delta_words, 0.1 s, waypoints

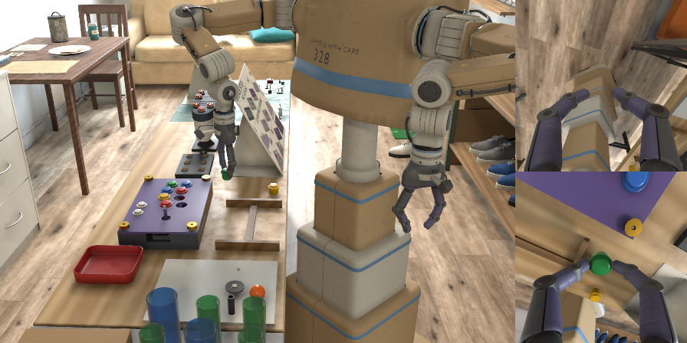R -100 649 1392, 0 100 0, -37 0 93, 28, tips 0 -23 146, 0 22 146. L 324 587 974, 0 100 0, -95 0 -30, 32, tips 0 24 146, 0 -24 147. Base. Camera 749, -1 43 90, 100 2 0

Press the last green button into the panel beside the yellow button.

R left 60 up 11 near 39 ccw 12 close 15t500510497i500486495 L right 0 tipleft 1 open 1i500500500 B500500500
